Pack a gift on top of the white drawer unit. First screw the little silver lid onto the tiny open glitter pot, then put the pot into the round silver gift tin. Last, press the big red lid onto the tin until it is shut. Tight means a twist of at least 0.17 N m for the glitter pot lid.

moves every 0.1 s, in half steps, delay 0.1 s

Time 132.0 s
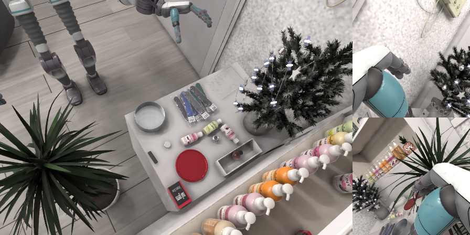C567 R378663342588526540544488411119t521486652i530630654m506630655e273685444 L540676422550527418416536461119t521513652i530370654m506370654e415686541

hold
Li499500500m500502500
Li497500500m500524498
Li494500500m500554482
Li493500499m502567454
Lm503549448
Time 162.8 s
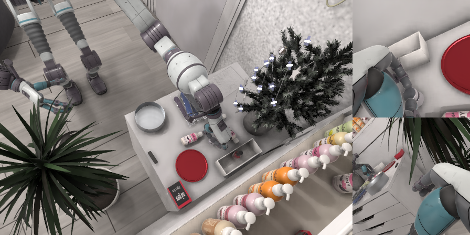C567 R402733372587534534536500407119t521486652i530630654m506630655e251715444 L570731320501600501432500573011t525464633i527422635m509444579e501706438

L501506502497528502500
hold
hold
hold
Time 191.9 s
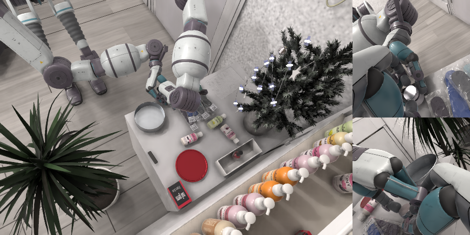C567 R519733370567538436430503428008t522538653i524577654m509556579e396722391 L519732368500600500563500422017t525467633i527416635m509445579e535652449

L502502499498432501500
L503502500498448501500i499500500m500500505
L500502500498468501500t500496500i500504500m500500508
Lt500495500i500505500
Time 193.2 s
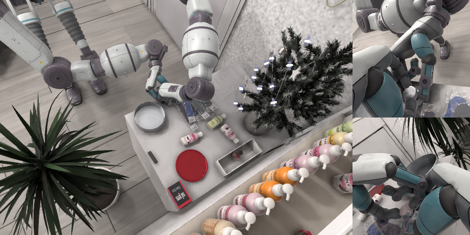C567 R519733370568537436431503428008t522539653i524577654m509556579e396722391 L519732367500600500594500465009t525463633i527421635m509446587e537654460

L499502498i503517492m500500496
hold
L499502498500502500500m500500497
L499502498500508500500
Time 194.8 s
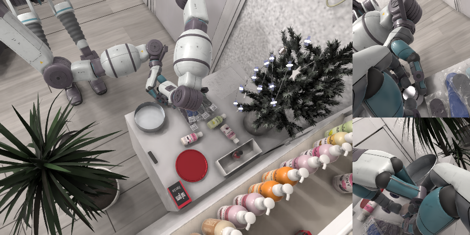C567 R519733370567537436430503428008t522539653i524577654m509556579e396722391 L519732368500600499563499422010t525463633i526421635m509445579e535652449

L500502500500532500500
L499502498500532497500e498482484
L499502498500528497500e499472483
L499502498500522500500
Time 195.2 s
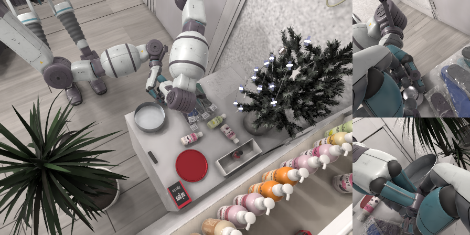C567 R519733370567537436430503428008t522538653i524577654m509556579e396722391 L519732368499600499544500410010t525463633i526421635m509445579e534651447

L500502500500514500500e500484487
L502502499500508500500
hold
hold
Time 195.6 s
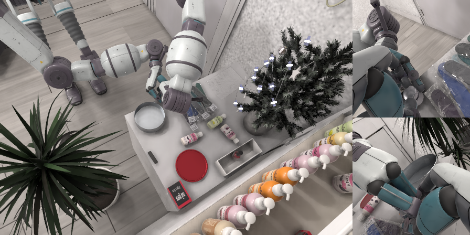C567 R519733370567537436430503428008t522539653i524577654m509556579e396722391 L519732368500600500532500405010t525463633i526421635m509445579e534647445

Lt501489496i502512495
Lt500497499i500504499
Lt500501500i500500501
L500502500i500499500
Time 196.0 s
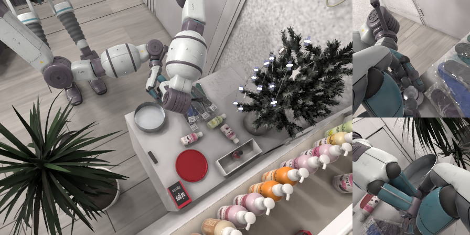C567 R519733370567538436430502429008t522539653i524577654m509556579e396722391 L519732368500600500532500405011t525464633i526420635m509445579e534647445

Lt500501500
Li500499499
Lt500503500i500498500
Li500497500
hold
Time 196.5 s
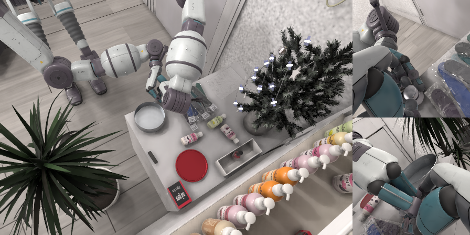C567 R519733370567538436430503428008t522539653i524577654m509556579e396722391 L519732368500600500531500405013t525465633i526419635m509445579e534647445

Lt499500500
L500500500500496500500t500499500
L502500499500480500500
L502502499500458500500
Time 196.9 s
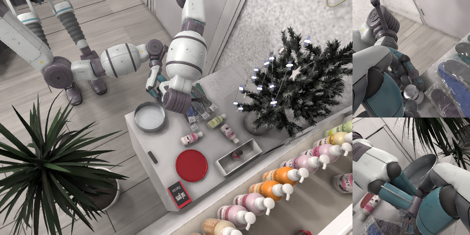C567 R519733370567537436430503428008t522538653i524577654m509556579e396722391 L518732368500600500534500406016t525467633i526417635m509445579e534647445

L502502499500434500500
L503500498500420500500m500501504e509508541
L502502499498428501500i499499500
L502500499498446501500t499498500i499501500m500500513
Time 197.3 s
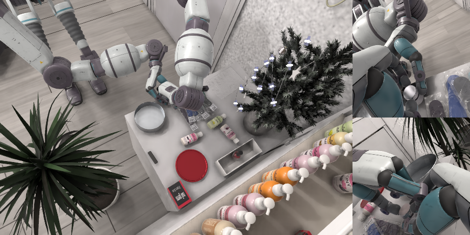C567 R519733370567537436431503428008t522538653i524577654m509556579e396722391 L519732367501600501573500432015t525467633i526417635m509446581e535649449

L500502500498472501500t499496500i500504500
L500500500498490501500
Lt500497500i500501500
L497502500t501498499i501503499m500499501
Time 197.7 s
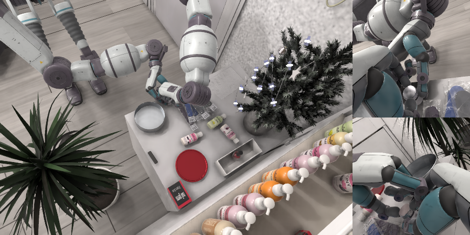C567 R519733370567537436430503428008t522538653i524577654m509556579e396722391 L519732367500600500585500447011t524464633i526419635m509446592e536650454

Lt502492496i502510496m500499497
Lt502486493i503516492m500500496
Lt502485493i503516492m500500496
Lt502484494i503516493m500500496
Lm500500496
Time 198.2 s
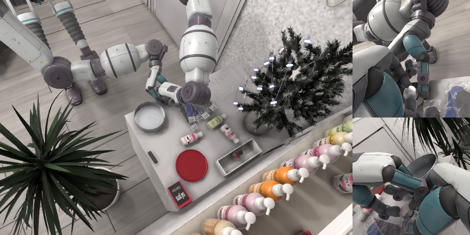C567 R519733370567537436430503428008t522538653i524577654m509556579e396722391 L519732367500600500584500446009t525463632i526421634m509446588e536650455

Lm500500496
Lt501484493m500500496
hold
Lm500500497
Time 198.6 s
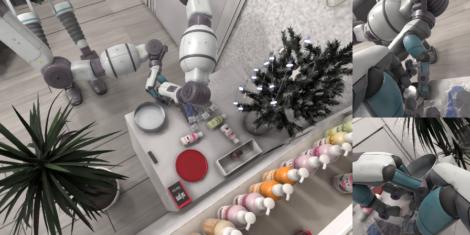C567 R519733370567537436430503428008t522538653i524577654m509556579e396722391 L519732367500600500584500446009t525463633i527421635m509446583e536650455

L500502500500506500500
L500502500500510500500t502484493m500499498
L499502498500516500500
L499502498500520500500e498492484
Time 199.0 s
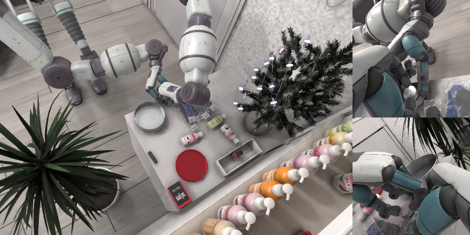C567 R519733370567537436430503428008t522538653i524577654m509556579e396722391 L519732367500600500582500443009t524463633i527421635m509446580e536650454

L500502500500522500500
L500502500499524498500
L500502500499524498500
L500502500500524500500
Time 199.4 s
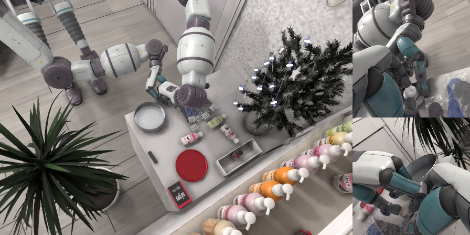C567 R519733370567537436430503428008t522538653i524577654m509556579e396722391 L519732367500600500574500433009t524462632i527421635m509445579e536649451

L500504500502522499500
L500504500502522499500
L500502500500522500500
L500502500500522500500
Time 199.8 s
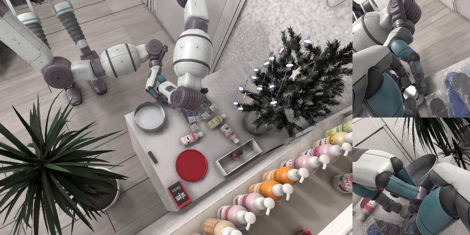C567 R519733370567537436430503428008t522538653i524577654m509556579e396722391 L519732368500600500560500420009t524462632i527421635m509445579e535649448

L500504500499518498500
L502504499499514498500e499492493
hold
hold
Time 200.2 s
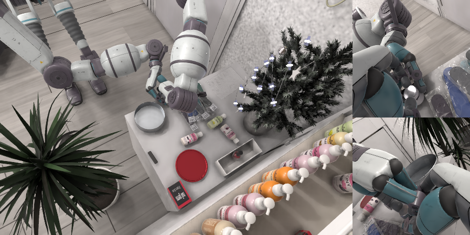C567 R519733370567537436430503428008t522538653i524577654m509556579e396722391 L519732368500600499549499413009t525462632i527420635m509445579e535648447

L502502499
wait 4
L500500500
hold
hold
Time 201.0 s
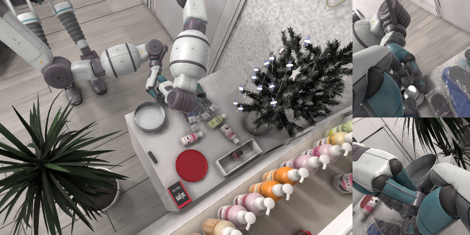C567 R519733370567537436430503428008t522538653i524577654m509556579e396722391 L519732368500600500548500413009t525462632i527420635m509445579e535648447

hold
Lt501490496i501511495
Lt500498499i500503499
Lt500501500i500499500
hold
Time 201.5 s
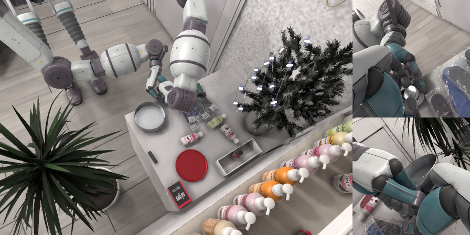C567 R519733370567537436430503428008t522538653i524577654m509556579e396722391 L519732368500600499549499413010t525463633i526420635m509445579e535648447

Lt500500499
Lt500501500i500499500
Lt500503501i500498500
Lt500503501i500498500
Lt500502500
Lt500500499m500500501
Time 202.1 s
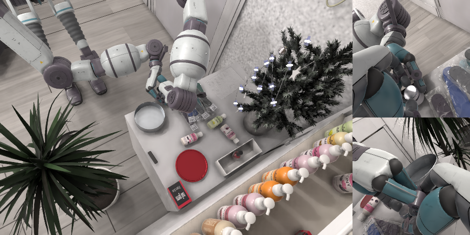C567 R519733370567538436430503428008t522538653i524577654m509556579e396722391 L519732368500600499548499413014t525466633i526417635m509445579e535648447

L502502499500494500500
L502502499500480500500
L502502499500460500500
L503504500500438500500e508508532
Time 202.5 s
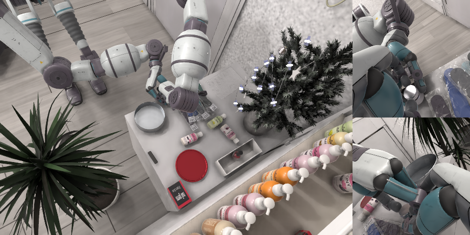C567 R519733370567537436430503428008t522538653i524577654m509556579e396722391 L519732367500600499554499416015t525467632i527417635m509445580e535648447

L503504500500426500500
L502502499498434501500i499498500
L502502499498454501500t499498501i499502500m500501513
L502502499498476501500t499496501i499504501
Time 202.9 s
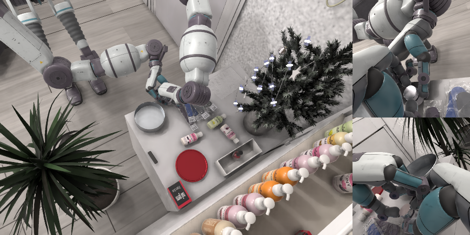C567 R519733370567537436431503428008t522538653i524577654m509556579e396722391 L519733367501600500588499452015t525467632i526417635m509445581e536650455

L500500500
Lt500501500i500501500e502492503
Lt501495497i501507496m500499499
L500502500t502487494i503513493m500500497
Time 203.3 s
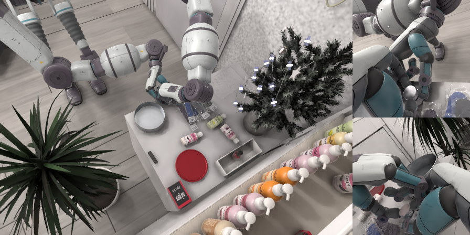C567 R519733370567537436430503428008t522538653i524577654m509556579e396722391 L519732367500600500591500458012t524465633i526419636m509447592e537650457

Lt502483493i503516492m500500496
Lt502485494m500500496
Lt502488496i502512495m500500496
Li502511496m500500496
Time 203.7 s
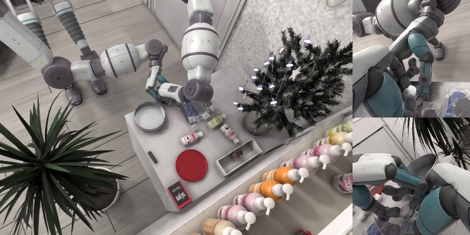C567 R519733370567537436431503428008t522538653i524577654m509556579e396722391 L519732367500600500591500458009t524463632i526421634m509447587e537650457

Lt502487495i502513495m500500496
L500502500500502500500m500500496
L500502500500506500500t502486494i502514493m500500496
L498502501500512500500t502484493i503516492m500499497
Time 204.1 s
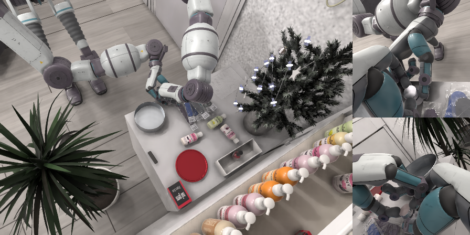C567 R519733370567537436431503428008t522538653i524577654m509556579e396722391 L519732367500600500590500457008t524463632i526421635m509447582e537650457

L498502501500520500500
L500502500500526500500m500498499
L500502500500528500500m500498499
L498502501500528500500
